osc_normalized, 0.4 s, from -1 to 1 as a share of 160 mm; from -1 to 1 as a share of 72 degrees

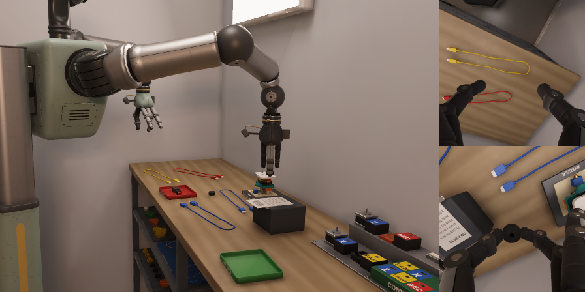R 569 -380 139, 0 0 -100, 74 67 0, 19, tips 0 -19 145, 23 81 145, 0 17 146, -23 84 142. L 502 300 211, 0 0 -100, -1 100 0, 70, tips 0 44 145, 23 -102 129, 0 -43 147, -23 -103 129. Base. Camera -401 -1272 431, 64 75 -16, 76 -64 2

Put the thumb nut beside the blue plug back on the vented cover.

[0.128, 0.164, 0.005, 0.002, 0.001, 0.636, 0.94, 0.000, 0.000, 0.000, 0.000, 0.000, 0.000, 0.000, 0.000, 0.000, 0.000, -0.019, 0.011, 0.000, 0.000, 0.000, 0.000, 0.000, 0.000, -0.11, 0.000, 0.000, 0.000, 0.000, 0.000, 0.000, 0.000, 0.000, 0.000, 0.000, 0.000, 0.000, 0.000, 0.000, 0.000]
